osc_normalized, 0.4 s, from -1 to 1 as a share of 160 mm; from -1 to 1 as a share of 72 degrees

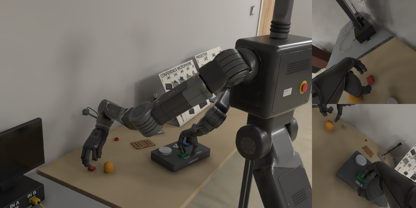R 253 128 66, 1 0 -100, 100 9 1, 32, tips 15 22 124, 23 69 125, 6 70 125, -10 41 66, -21 39 59. L 458 471 41, 0 0 -100, 43 -90 0, 42, tips 15 -18 124, 24 -75 125, 6 -75 125, -10 -40 66, -21 -39 60. Base. Camera -694 1148 799, 70 -62 -35, -65 -76 5

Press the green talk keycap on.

[0.041, 0.010, 0.098, 0.000, -0.002, 0.004, 0.28, 0.000, 0.000, 0.000, 0.004, 0.006, 0.000, 0.000, 0.000, 0.000, 0.000, 0.000, 0.000, 0.000, 0.000, 0.000, 0.003, 0.004, -0.004, 0.000, 0.000, 0.000, 0.13, 0.000, 0.000, 0.000, 0.000, 0.000, 0.000, 0.000, 0.000, 0.000, 0.000, 0.000, 0.000, 0.000, 0.000, 0.000, 0.000, 0.000, 0.000]
